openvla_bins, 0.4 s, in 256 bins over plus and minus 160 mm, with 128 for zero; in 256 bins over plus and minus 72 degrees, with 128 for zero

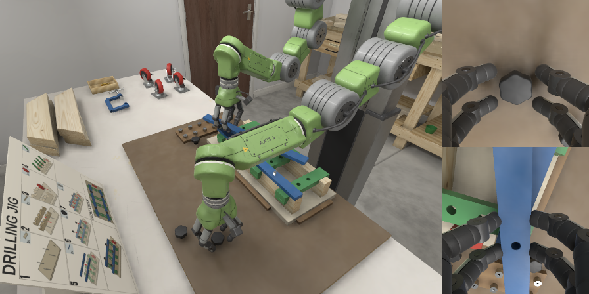R 26 -80 896, 0 79 61, -64 47 -61, 23, tips 18 -19 146, 18 20 146, -18 20 146, -18 -19 146. L -8 234 652, 2 79 61, -86 33 -40, 36, tips 19 26 147, 18 -26 146, -18 -26 146, -18 26 146. Base. Camera 1481, -1 -79 -61

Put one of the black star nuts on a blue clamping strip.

198 125 132 128 147 142 16 128 128 128 128 128 128 128 128 128 128 128 128 128 128 128 128 128 128 73 128 128 128 128 128 128 128 128 128 128 128 128 128 128 128
